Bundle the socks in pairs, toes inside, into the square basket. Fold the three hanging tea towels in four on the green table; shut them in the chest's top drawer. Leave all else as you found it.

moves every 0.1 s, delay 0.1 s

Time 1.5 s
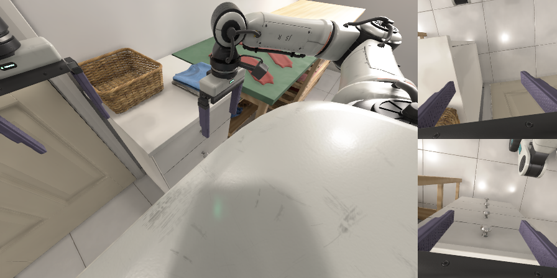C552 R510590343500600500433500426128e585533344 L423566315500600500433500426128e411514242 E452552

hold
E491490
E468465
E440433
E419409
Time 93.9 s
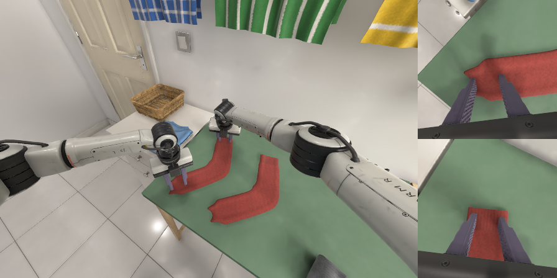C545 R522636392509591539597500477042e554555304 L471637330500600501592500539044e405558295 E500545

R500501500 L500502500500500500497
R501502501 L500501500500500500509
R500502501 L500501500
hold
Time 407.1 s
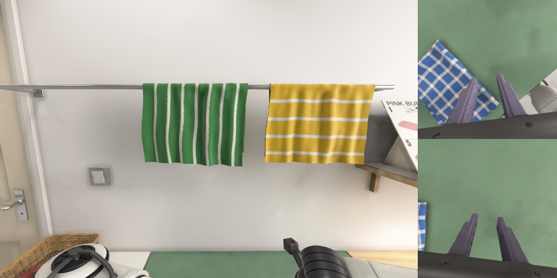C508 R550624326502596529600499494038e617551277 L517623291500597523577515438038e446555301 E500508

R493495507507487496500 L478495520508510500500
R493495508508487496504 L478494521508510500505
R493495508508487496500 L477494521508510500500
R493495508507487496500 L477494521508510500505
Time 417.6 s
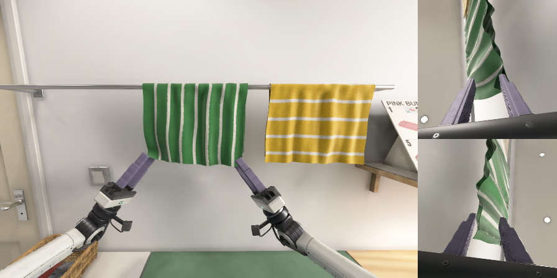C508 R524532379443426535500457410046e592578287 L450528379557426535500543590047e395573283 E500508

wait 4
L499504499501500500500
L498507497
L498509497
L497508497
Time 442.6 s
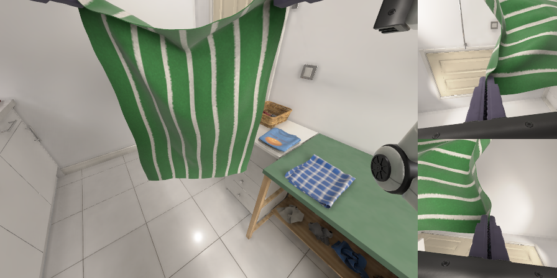C535 R528485333443515581500402518002e588545297 L452486334558515580500598482002e374539268 E500535

B468500500
B479500500
B490500500
B498500496
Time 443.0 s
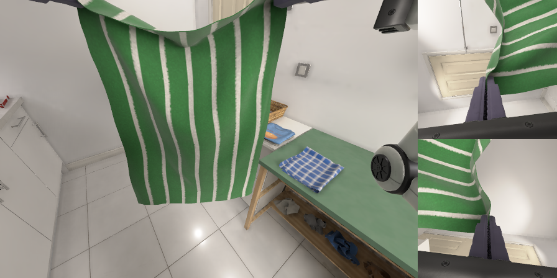C535 R528485333443515581500402518002e587545299 L452485334558515580499598482002e374539270 E500535

L500501502 B501500488
B501500478
R502500499 B500500469
B500500460
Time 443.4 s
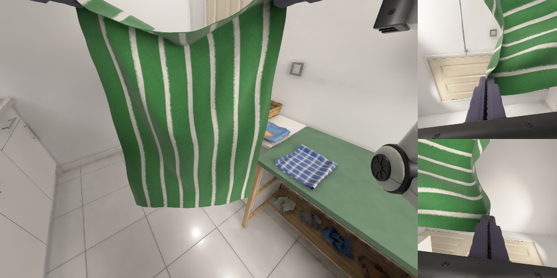C535 R528486334443515581500402518002e589545298 L452486334558515580500598482002e375539272 E500535

L501500500 B499500451
L501500501 B499500444
B500500438
L501500500 B500500432
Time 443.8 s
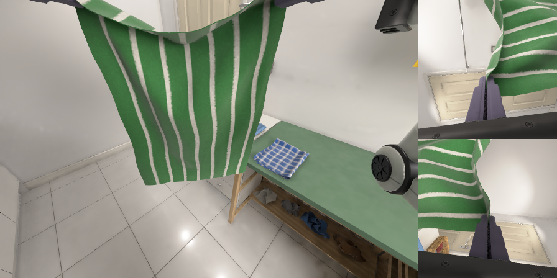C535 R528486333443515581500402518002e590545297 L452486335558515580499598482002e376539273 E500535

R501500500 B500500428
B500500425
B500500422
B500500421
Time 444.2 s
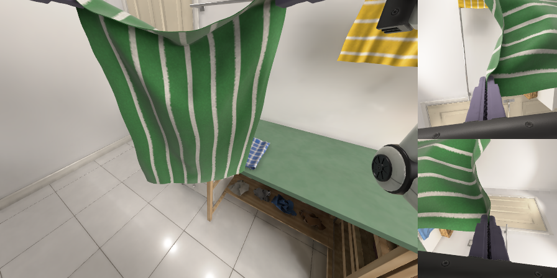C535 R528486333443515581500402518002e590545296 L452486335558515580499598482002e376539274 E500535

B500500423
B500500425
B500500427
B500500431
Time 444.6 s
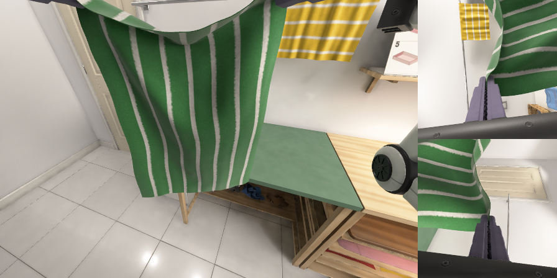C535 R528486333443515581500402518002e590545296 L452486335558515580499598482002e376539274 E500535

B500500437
R499500500 B500500443
B500500451
B500500459
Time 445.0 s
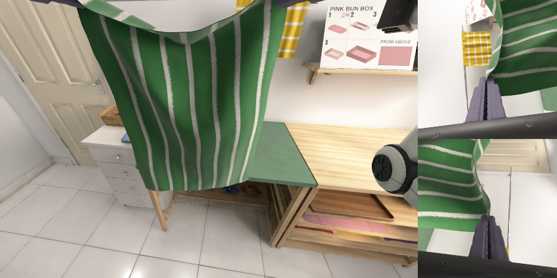C535 R528486333443515581500402518002e589545297 L452486335558515580499598482002e375539272 E500535

B500500467
R499500500 L499499499 B500500476
B500500487
R498500500 L498500499
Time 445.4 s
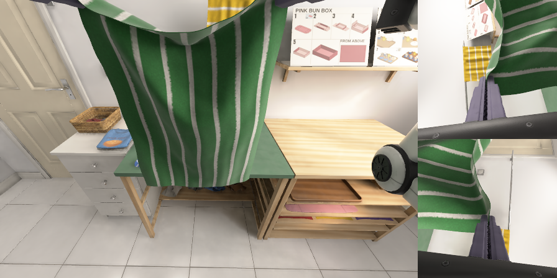C535 R528486333443515581500402518002e588545299 L452486334558515580499598482002e375539270 E500535

hold
hold
hold
hold
